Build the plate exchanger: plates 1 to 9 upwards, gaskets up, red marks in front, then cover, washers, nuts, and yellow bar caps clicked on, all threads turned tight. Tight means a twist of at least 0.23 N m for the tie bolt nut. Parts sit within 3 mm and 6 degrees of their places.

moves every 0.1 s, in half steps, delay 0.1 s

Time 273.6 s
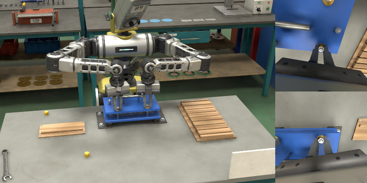C528 R477733645500600500404500473016e405674651 L514733651500600500600500495016e581684676

R501500503501526498510 L502500501500526500510
hold
R499500502
hold
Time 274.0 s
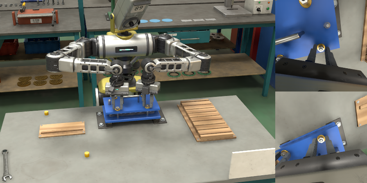C528 R477733646500600500400500503026e405674651 L514733651500600500594500465026e582685676

R500500500500494500500 L498500499500492500500
R500500500500454500500 L498500499500454500500
R500500500500412500500 L500500500500412500500e502492501
R501500498500390500500 L500500500500390500500
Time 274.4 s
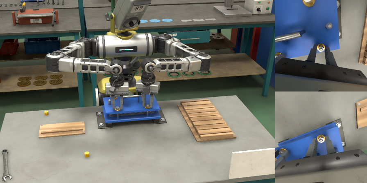C528 R477733646500600500402500481026e405675651 L514733651500600500599500487026e582684676

R501500498500386500500 L500500500500386500500
R500502500499386502500e503502499 L500500500500386500500
R500500500500386500500 L500500500500386500500
R500498500500386500500 L499500502500384500500
